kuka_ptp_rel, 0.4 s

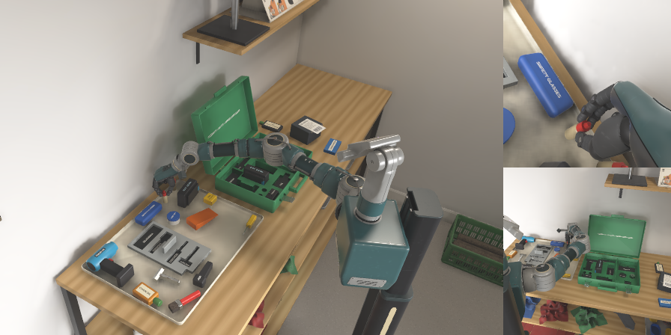R joints 87 45 -100 49 97 -42 0, 737 -375 54, 0 1 -100, 100 5 1, 10, tips 15 34 124, 23 59 125, 7 57 125, -10 40 64, -21 39 58. Torso joints 624. Base. Camera 384 950 1284, 1 -78 -62, -100 -7 7

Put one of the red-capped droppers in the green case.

PTP_REL {A1 5.22, A2 2.16, A3 0.79, A4 3.93, A5 -2.48, A6 -5.45, A7 3.03}
GRIP(0.0)
SET_index({index_x 0.0, index_y -1.2, index_z -0.1})
SET_middle({middle_x -0.8, middle_y -2.5, middle_z -1.0})
SET_ring({ring_x -0.4, ring_y 0.0, ring_z -3.3})
SET_little({little_x 0.5, little_y 0.7, little_z -2.8})
